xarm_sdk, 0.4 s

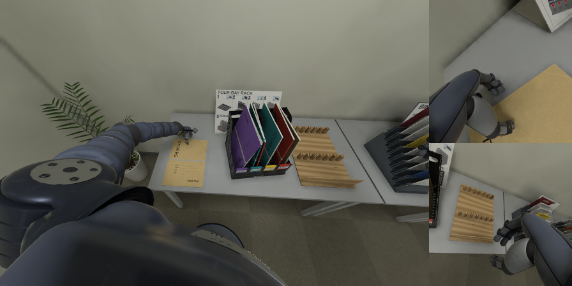R 513 -382 1247, -9 0 -100, 99 -5 -9, 22, tips 15 28 124, 23 65 125, 6 65 125, -10 40 66, -22 39 60. L 575 449 775, -9 -8 -99, -94 -32 11, 55, tips 15 -12 124, 24 -81 125, 7 -81 125, -10 -40 66, -21 -39 59. Base. Head 26 54. Camera 116 32 1564, 52 25 -81, 43 -90 0
right.set_servo_cartesian([513.0, -382.0, 1247.2, -175.1, 0.3, 87.0])
right.set_gripper_position(196)
right.move_thumb(14.8, 28.1, 124.5)
right.move_index(23.5, 64.9, 125.2)
right.move_middle(6.3, 65.5, 125.4)
right.move_ring(-9.7, 39.7, 66.4)
right.move_little(-21.6, 39.1, 59.6)
left.set_servo_cartesian([575.1, 449.4, 775.5, 173.6, -2.6, -71.0])
left.set_gripper_position(483)
left.move_thumb(15.2, -11.8, 124.1)
left.move_index(23.8, -81.3, 125.2)
left.move_middle(6.8, -81.4, 125.0)
left.move_ring(-9.7, -39.9, 66.1)
left.move_little(-21.2, -38.5, 59.4)
base.move(0.0, 0.0, 0.0)
head.move(25.7, 54.4)

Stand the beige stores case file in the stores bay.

right.set_gripper_position(195)
right.move_thumb(14.6, 28.2, 124.5)
right.move_ring(-9.7, 39.6, 66.1)
right.move_little(-21.3, 39.2, 59.1)
left.set_servo_cartesian([550.8, 438.0, 769.4, 173.7, -2.6, -70.9])
left.set_gripper_position(488)
left.move_thumb(15.2, -11.1, 124.2)
left.move_index(23.7, -81.5, 125.2)
left.move_middle(6.8, -81.5, 125.0)
left.move_ring(-9.8, -39.8, 66.1)
left.move_little(-21.2, -38.6, 58.9)
head.move(25.8, 54.5)
